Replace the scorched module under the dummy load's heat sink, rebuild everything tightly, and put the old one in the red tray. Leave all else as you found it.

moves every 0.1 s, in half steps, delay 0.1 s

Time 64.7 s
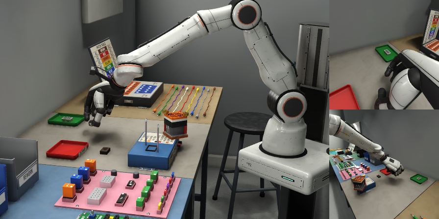C517 R429637658467593483456501590024t523535655i524598656m509562605r486557594l470555585e563535648

R463496569500466503500
R467496562500470503500
R468496558500472503500
R472496553500474503500
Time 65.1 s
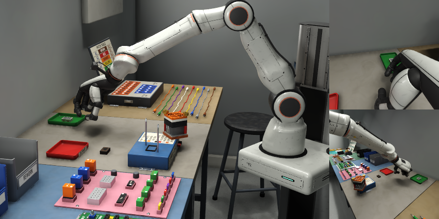C517 R421636672473593475435501576024t523535655i524598656m509562605r486557594l470555585e559537656

R474498549500476503500
R474498549500478503500
R474498549499478501500
R474498549499476501500
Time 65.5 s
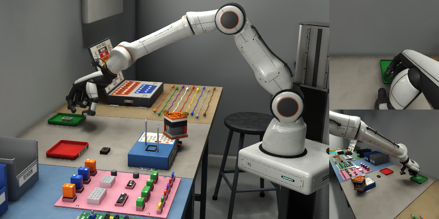C517 R416636683477593471422500563024t523535655i524598656m509562605r486557594l470555585e554541663

R469498551499474501500
R467498556499470501500
R464498562499468501500
R464498559497468503500
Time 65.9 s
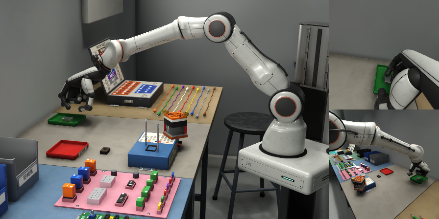C517 R409636695485593467410501544024t523535655i524598656m509562605r486557594l470555585e547550672

R465496555497470503500
R475498542497478503500
R484498529499486504500
R493498513500492503500
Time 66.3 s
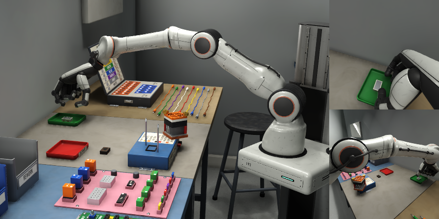C517 R403636706491593464403501525024t523535655i524598656m509562605r486557594l470555585e537567683

R499498504
hold
hold
hold
hold
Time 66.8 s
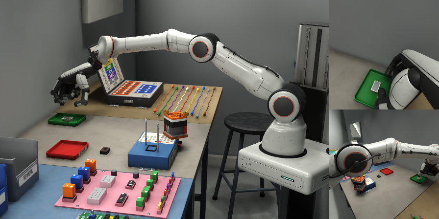C517 R402636707491593464403500523024t523535655i524598656m509562605r486557594l470555585e535570685

hold
R503498497
hold
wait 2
R500508492
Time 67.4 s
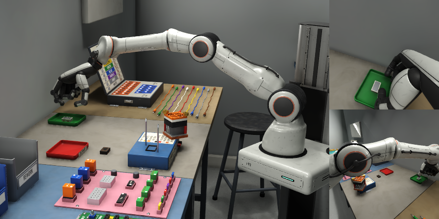C517 R402636707491593464403500523024t523535655i524598656m509562605r486557594l470555585e535570685

R496522480
R495538473
R493544475
R495540482499500501500
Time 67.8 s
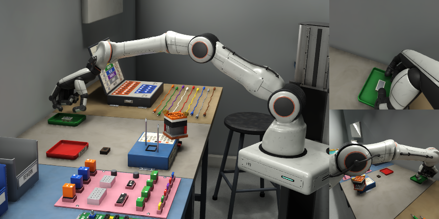C517 R401642703492593464403500523024t523535655i524598656m509562605r486557594l470555585e534571683

R500526492
R503510500500500500500
hold
hold
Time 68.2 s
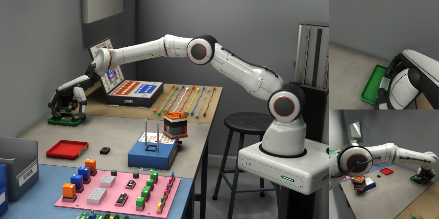C517 R400647701492593463403500523024t523535655i524598656m509562605r486557594l470555585e533572683

hold
R501500499t501506500i501495500
hold
Ri500495500
R503498500i500495500
Rt500497500i499500500
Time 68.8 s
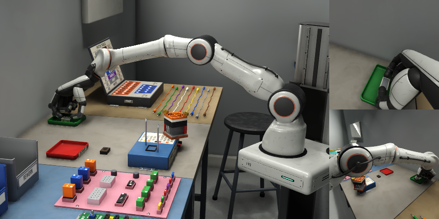C517 R400647701492593463403500523016t524540655i524593657m509562605r486557594l470555585e533572683

Rt500500499i501498499m500500499r500500499l500500499
Rt500503498i501495498m500500496r500500496l501500496
Rt500506498i501493498m500499495r500500496
Rt500506498m500500495r500500496l501501496
